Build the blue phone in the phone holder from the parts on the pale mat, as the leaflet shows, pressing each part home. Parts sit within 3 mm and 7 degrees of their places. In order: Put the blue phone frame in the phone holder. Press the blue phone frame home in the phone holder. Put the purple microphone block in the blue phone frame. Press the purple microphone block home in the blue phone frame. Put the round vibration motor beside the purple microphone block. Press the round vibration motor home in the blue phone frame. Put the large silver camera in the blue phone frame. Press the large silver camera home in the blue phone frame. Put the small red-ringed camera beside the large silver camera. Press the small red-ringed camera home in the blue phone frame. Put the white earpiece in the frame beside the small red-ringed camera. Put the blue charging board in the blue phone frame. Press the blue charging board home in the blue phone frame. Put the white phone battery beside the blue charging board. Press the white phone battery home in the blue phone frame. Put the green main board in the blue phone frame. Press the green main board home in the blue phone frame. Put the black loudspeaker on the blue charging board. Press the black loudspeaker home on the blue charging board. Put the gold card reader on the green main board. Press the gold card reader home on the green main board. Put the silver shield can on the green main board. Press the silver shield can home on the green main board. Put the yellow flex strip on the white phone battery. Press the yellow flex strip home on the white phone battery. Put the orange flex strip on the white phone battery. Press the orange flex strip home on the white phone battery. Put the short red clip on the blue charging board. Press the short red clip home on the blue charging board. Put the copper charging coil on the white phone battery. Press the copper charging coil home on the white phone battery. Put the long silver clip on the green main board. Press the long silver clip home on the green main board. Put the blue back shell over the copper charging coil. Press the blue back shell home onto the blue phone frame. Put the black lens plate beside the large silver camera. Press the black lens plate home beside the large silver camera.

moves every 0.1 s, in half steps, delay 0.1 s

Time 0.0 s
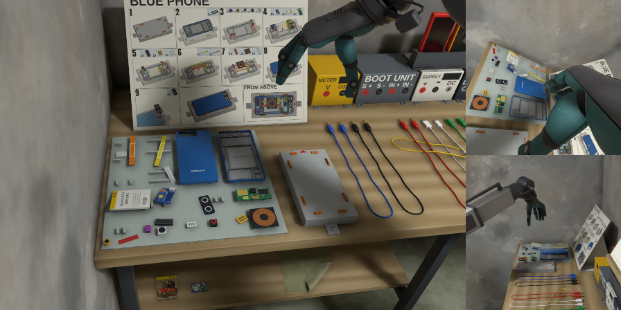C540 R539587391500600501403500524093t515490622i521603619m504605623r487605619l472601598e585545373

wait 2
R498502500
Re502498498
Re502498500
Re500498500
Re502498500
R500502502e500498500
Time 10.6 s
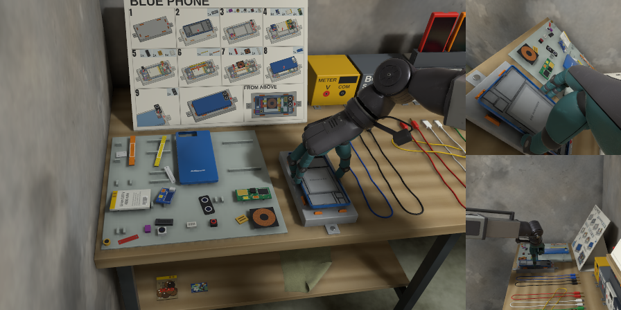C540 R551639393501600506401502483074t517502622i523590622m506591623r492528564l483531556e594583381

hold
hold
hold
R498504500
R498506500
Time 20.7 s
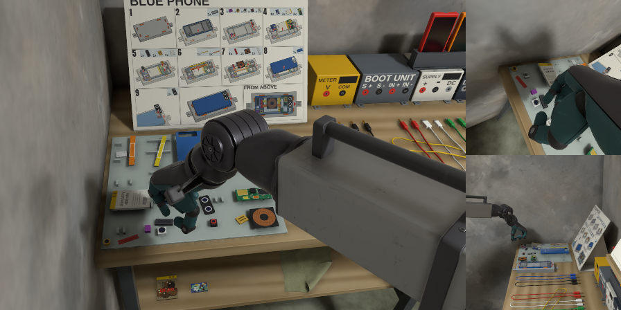C540 R483633356498599486434509575000t518532603i519559602m506536585r492531577l482532569e522577327

R482500516499538506500t499501500
R484500517501536506500t500502501m500500501
R482500516501536506500r500500499
R482502516501538506500
R482504516501538506500
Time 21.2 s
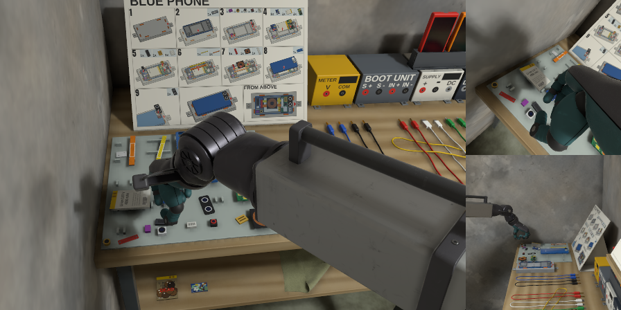C540 R478633360488599488463507593002t518533604i518563605m506537587r491531578l481532570e516578326

R484510515501536504500
R487526511501528504500
R490538508502518502500
R493538505
R498528502500504500500
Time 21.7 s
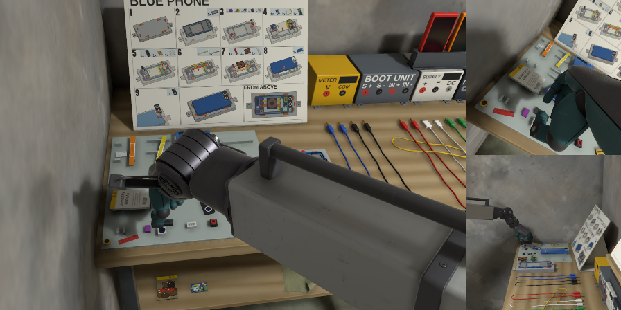C540 R475640363482598492483505598002t518533604i518563605m506537587r491531578l481532570e511584325

R500516500
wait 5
R498500500
hold
hold
hold
R492508498
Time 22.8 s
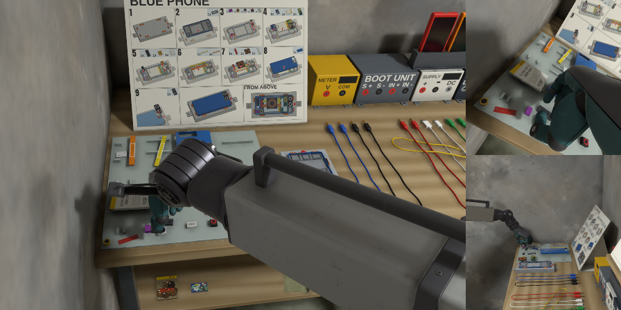C540 R475642363482598492484505599002t518533604i518563605m506537587r491531578l481532570e510586325

R485518495500498500500
R481524494
R483522494
R491518496
R497516497
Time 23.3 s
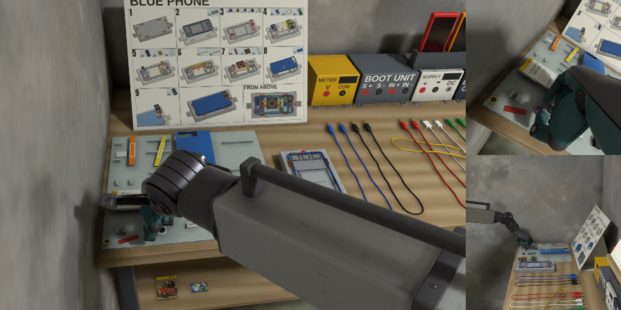C540 R472647362482598491483505598002t518533604i518563605m506537587r491531578l481532570e507590324

R500512500
R500508500
hold
hold
R498500502t500502500i500498500
Rt500505499i501495499
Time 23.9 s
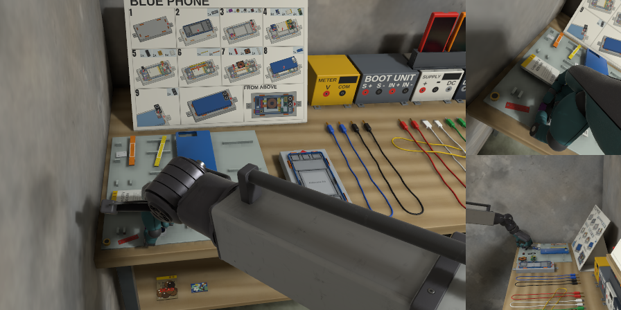C540 R472649362482598491483506598002t518533604i518563605m506537587r491531578l481532570e507592324

hold
Rt500503500i501495499
Rt500498500i500499500
Rt500501498i500497498m500499497r500499497l501500498
Rm500498496r501499496l502499496
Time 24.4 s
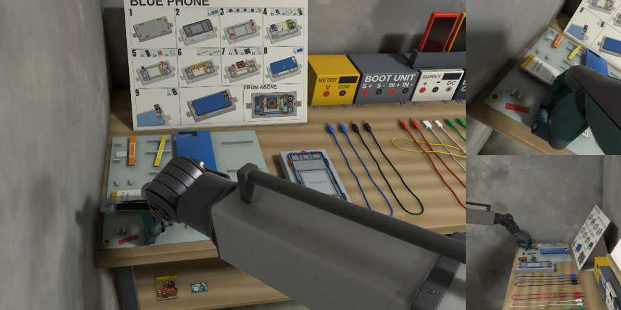C540 R472649362482598491483505598000t518535604i519558604m506536587r491531578l481532570e507592324

Rt500503498i500497498m500498496r501499496
Rt500503499m500498496r500499496l502499496
Rm500498496r500499496l501500497
Rm500499496r500499496l501500497
R498500500m500499496r500499496l500500498
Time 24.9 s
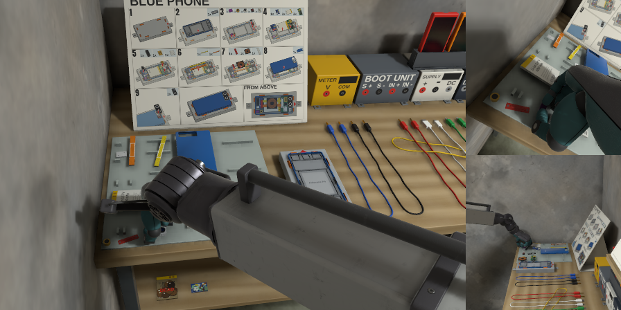C540 R472649362482598491483505598000t518536604i519558604m506533580r492530573l483531564e507592324

R498490500
R502478500m500500497r500500497l500500499
R516458502
R536446506
R565448510r500500498l501500500
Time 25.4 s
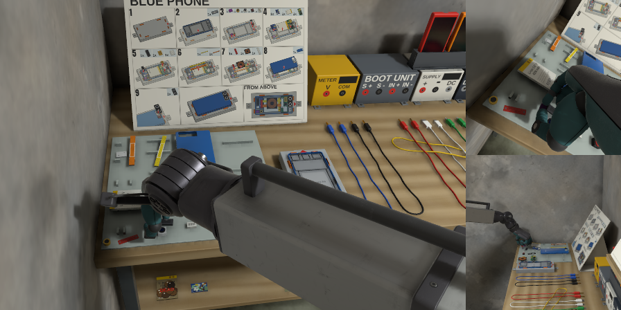C540 R474642362482598491483505598000t518536604i519558604m506533576r492529569l483531561e511585324

R589464516
R603480517
R605494517
R607500518
R606500520
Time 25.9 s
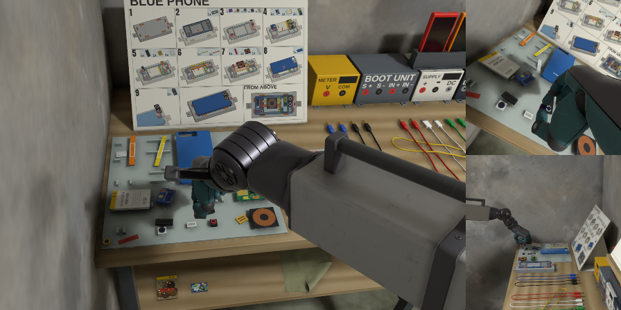C540 R499635366482598492483505598000t518536605i519558604m506533576r492529569l483531561e535580326

R606500520
R607502518
R607502518
R607502518
R607500518
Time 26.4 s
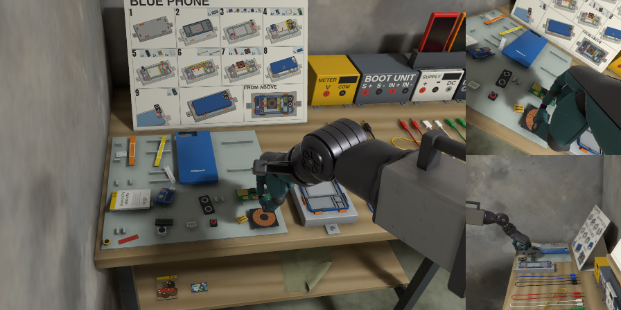C540 R527635371482598491483505598000t518536605i519558604m506533576r492529569l483531561e559579328

R607500518
R604500519
R598500518
R581506514
R557514509
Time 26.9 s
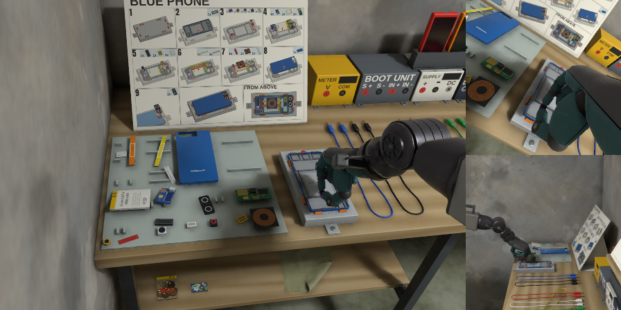C540 R555635376482598491483505598000t518536605i519558604m506533576r492529569l483531561e581580331

R527518506
R508516502
R500510500
hold
hold
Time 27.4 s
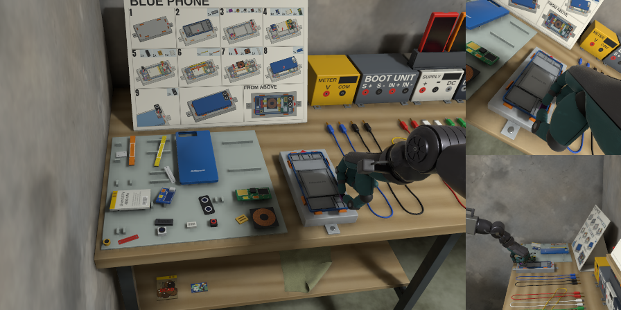C540 R561639377482598491483506598000t518536605i519558604m506533576r492529569l483531561e584582332

hold
hold
R498506500501500504500t500503497i501497499
R498510500501498506500
R498512500500498508500
R498512500500498508500
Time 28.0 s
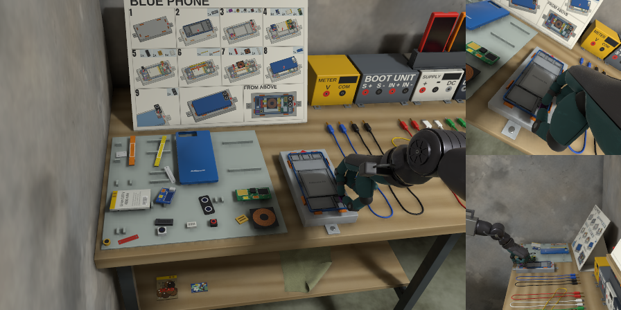C540 R561641377478597492482505598000t518537604i519559604m506533576r492529569l483531561e586584332

R498512500
R498510502
R498508502
R498506500
R497504497
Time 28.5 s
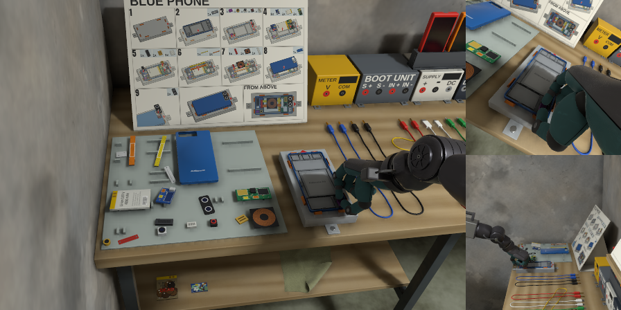C540 R560643377476597492482504598000t518537603i519559604m506533576r492529569l483531561e587586332

R497504497
R500504500
R502504502
hold
R496502499
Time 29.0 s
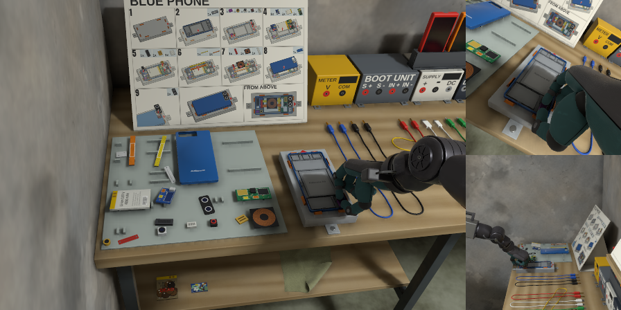C540 R561643377476597492482504598000t518536604i520559604m506533576r492529569l483531561e587587332

hold
Rt500501499i500497499
Ri500499500r500500499
Rt500499500i500501500r500500501
Rr499500500
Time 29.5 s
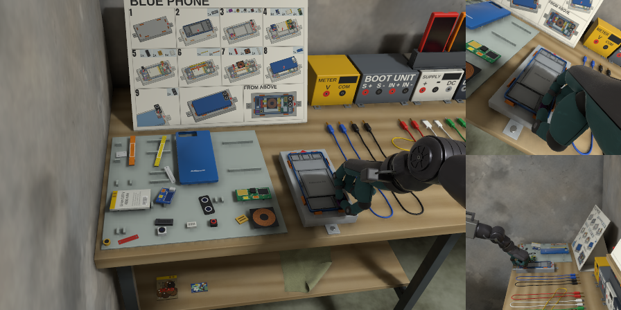C540 R560643377476597492482504598000t518536604i519559604m506533576r492529569l483531561e587586332

Rt500498500r500500499
R498500500i500502501r500500499
Rt500498500i500503501
Rt500499500m500500501r499500500
Ri499501500m500501506r500501503l500500502
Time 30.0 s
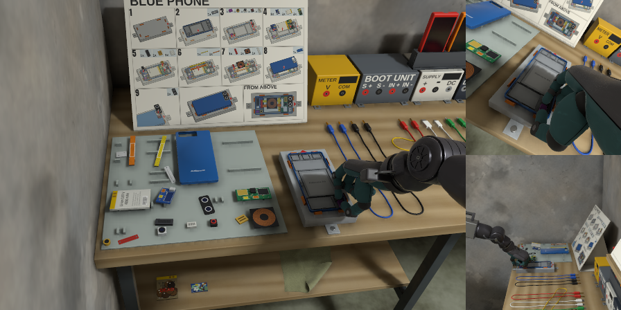C540 R560643377476597492482504598000t518534604i520562605m506533576r492529569l483531561e587587332

Rm500502508r499501506
Rm500502508r499502506l500500505
Rm500501503r499501505l499502507
Rm500501503r500501503l499502507
Rm500501502l500501502
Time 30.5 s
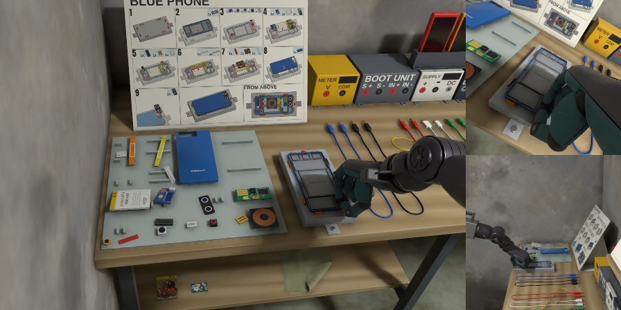C540 R560643377476597492482504598000t518534604i519562604m507535585r491531577l482532569e587587332

R498492500l500501502
R498486498498500498500
R501488494495500487500
R502496490491498475500l500500501
R503498488490498469500
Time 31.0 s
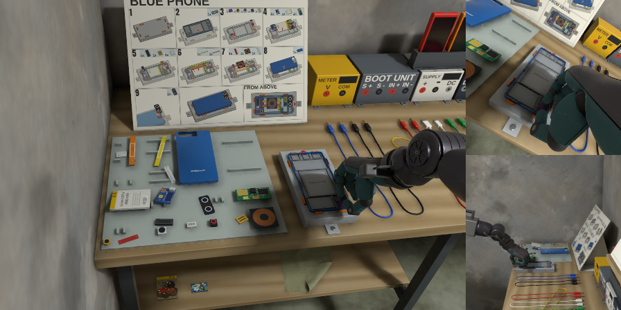C540 R561641376485598488482509598000t518534604i519562604m507536586r491531578l482533570e584583332

R504498491490498469500
R501502494494498480500
R500508498
R498510500
R498508500
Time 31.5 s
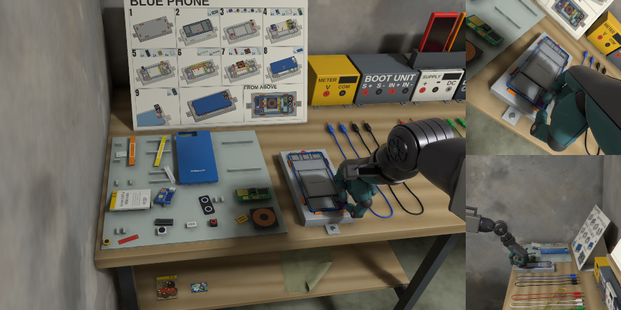C540 R563642374499599484482516597000t518534604i519562604m507536586r491531578l482532570e579582334

R498506500
R498506500
Ri499502502
hold
Ri499503503
hold
Ri499504503
hold
R498502500i499505504
R498494500
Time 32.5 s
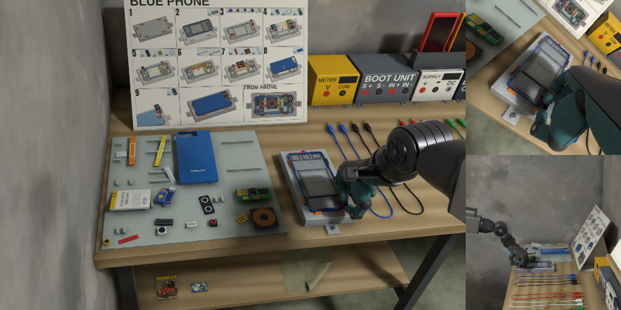C540 R562643374499599484482515597000t518534604i519560603m507536586r491531578l482532570e579582333

R494484499
R480472496i499504502
R463464492500498502500i500499499
R435472488501496504500i501497498
R413488485501494506500
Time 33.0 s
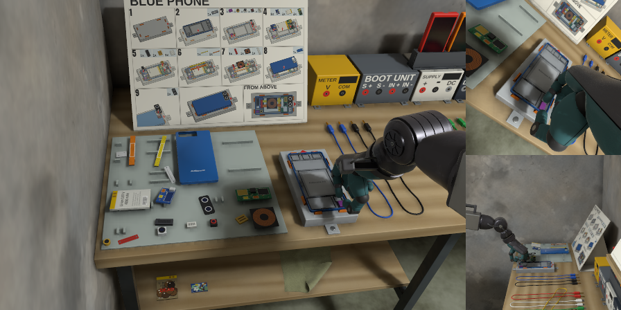C540 R557637373498599484481515597002t518534604i518564606m507536586r491531578l482532570e574577332

R401498484501494506500
R397498483502494509500
R398498481502494509500
R398500481502494509500
R395502483500494508500
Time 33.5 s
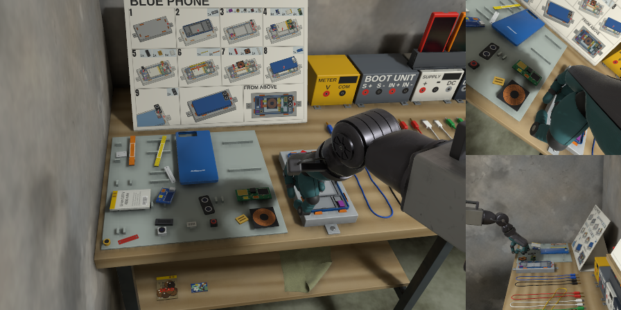C540 R531636369493599485475512596001t518534604i519562605m507536586r491531578l482532570e555578329

R397500483500494508500
R398500481500494508500
R398500481500494508500
R397500483502494509500
R397500483502494511500
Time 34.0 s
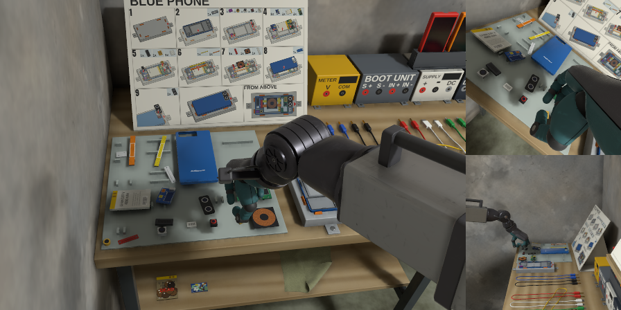C540 R504636364488598485469510595001t518534604i519562605m507536586r491531578l482532570e535579327

R398500481500494510500
R400500482500494508500
R399500484500494508500
R399500484500494508500
R399500484500494508500
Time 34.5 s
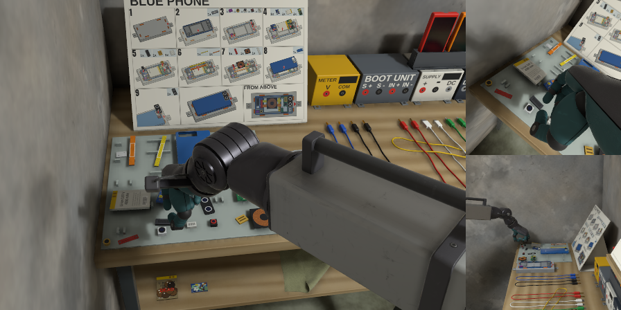C540 R477636359482597485463507593001t518534604i519562605m507536586r491531578l482532570e515581325

R405504483500494508500
R425514487501496506500
R449524491501498504500
R474526496499498504500
R492522498
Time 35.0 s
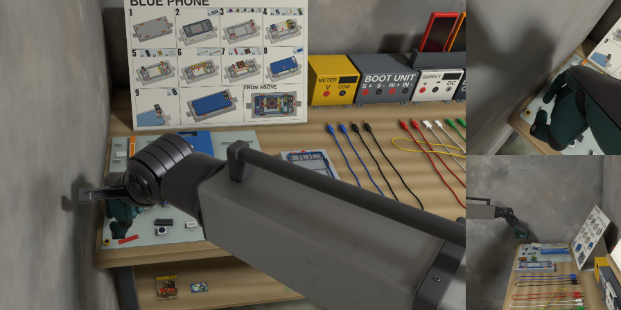C540 R457639355478596485460505591001t518534604i519562605m507536586r491531578l482532570e502585324

R500514500
hold
hold
hold
R497510497
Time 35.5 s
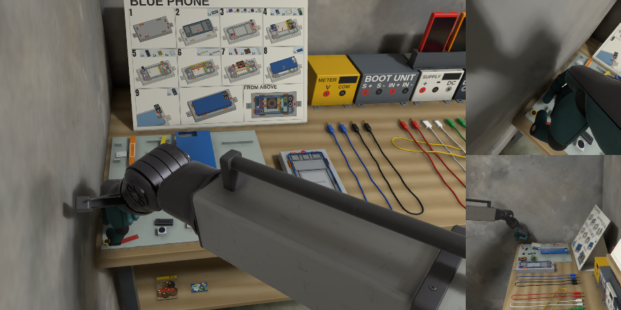C540 R457642355477596484459505591001t518534604i519562605m507536586r491531578l482532570e502587324

R493520496
R491524496
R493522496
R497520497
R498516498
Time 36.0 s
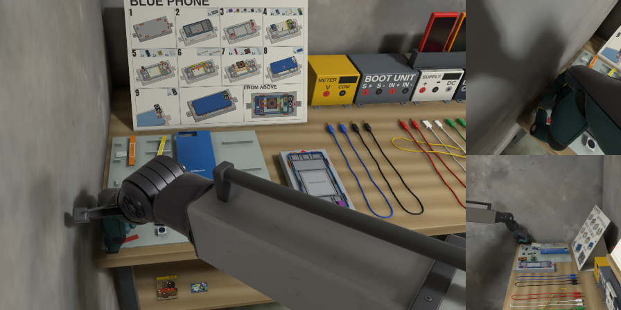C540 R456647354477596484459505591001t518534604i519562605m507536586r491531578l482532570e501592324

R498512500
R498508500
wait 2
Ri500498499
R500500502t500504500i500495498
hold
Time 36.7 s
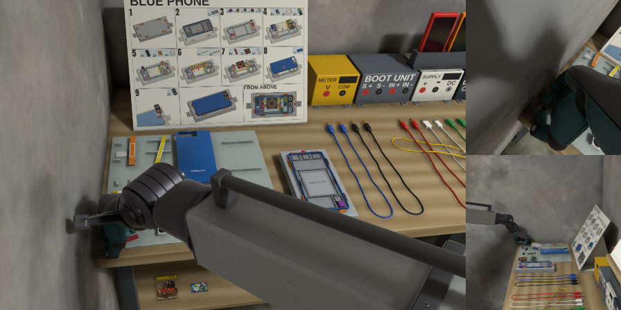C540 R455649354477596484459505591000t518534604i519561604m507536586r491531578l482532570e501593323

Rt500504500i501496499
Ri501496499
Rt500499500i500500501
Rt500500498i500498499m500500499r500499498l501500499
Rt500501498m500498496r500499496l501499496
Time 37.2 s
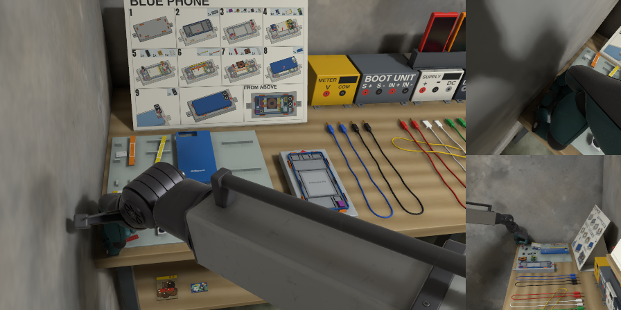C540 R456649354477596484459505591000t518537604i519557604m507536586r491531578l482532570e501593324

Rt500503499i500496498
Rm500498496r500499496l501499496
Ri501496498m500498496r500499496l501500496
Rt500503498m500499496r500499496
Rm500499496r500499496l501500497
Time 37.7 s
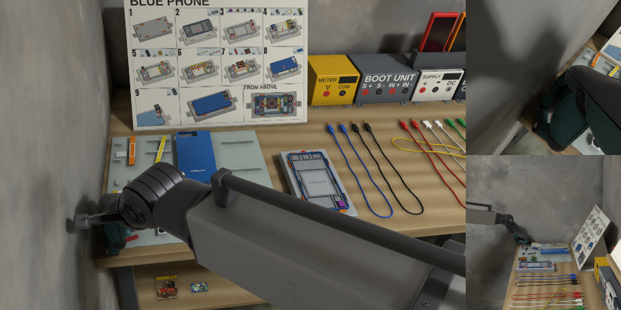C540 R456649354477596484459505591000t518537604i519556604m507533580r492530572l483531564e501593324

R500498500
R500490500m500500497r500500497
R502478500
R514458503500498500500
R533444507500496500500
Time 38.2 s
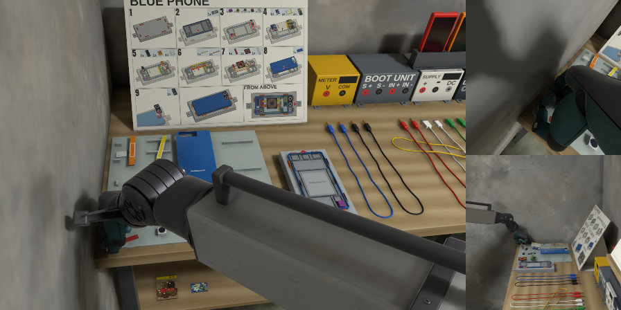C540 R456645354477596484459505591000t518537604i519556604m507533576r492529569l483531561e502589324

R560448515500490500500
R581462522500486500500
R595480525500486500500
R599492526500486500500
R599500526498484500500
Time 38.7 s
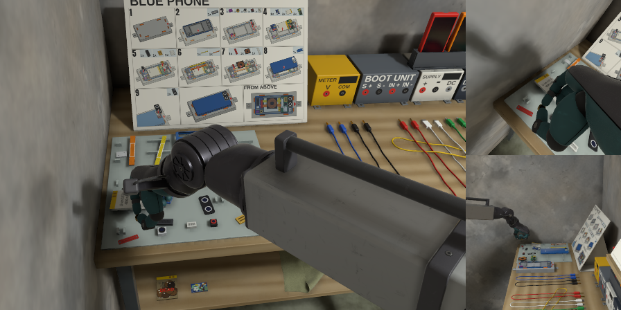C540 R473635358478596483451505587000t518537604i519556604m507533576r492529569l483531561e518581328

R598500528498484500500
R598500528500486500500
R599500526500486498500
R599502526500484498500
R599502526500484500500
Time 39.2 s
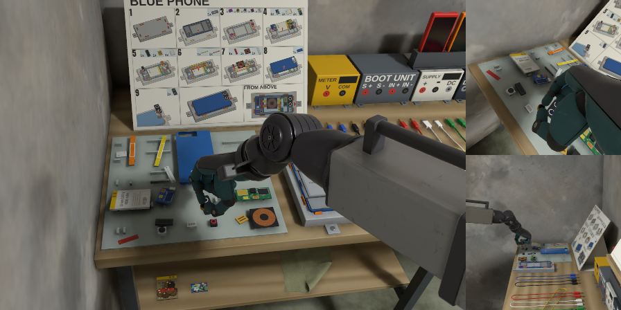C540 R502635366481596479439505579000t518537604i519556604m507533576r492529569l483531561e547581337

R599500526500486500500
R599500526498486498500
R599500526498484498500
R599500526500484500500
R599500526500484500500
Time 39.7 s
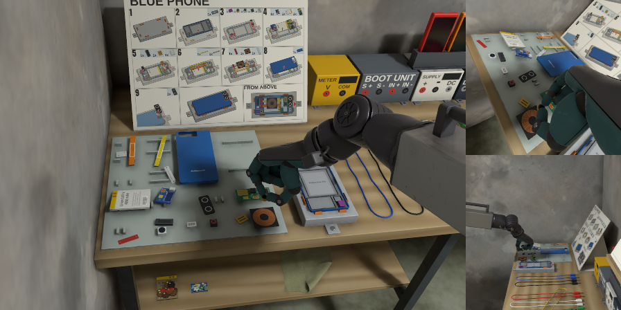C540 R529635373484596477428505570000t518537604i519556604m507533576r492529569l483531561e571581346

R599500526500486498500
R596500528498486498500
R591502524498486498500
R573508520500488498500i500497499r500500498
R552514514500492498500
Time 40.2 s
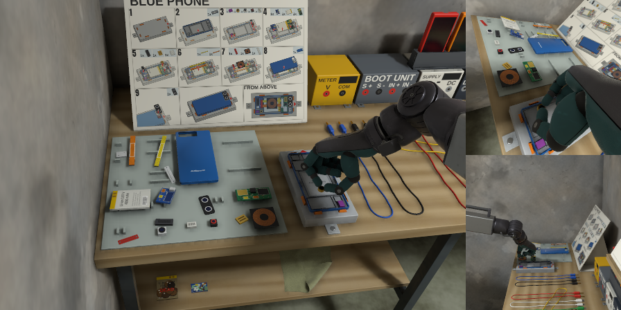C540 R554635380487596475420505560000t518537604i519556604m507533576r492529569l483531561e591582355

R527516508
R508516502
R498510500
hold
R498500500
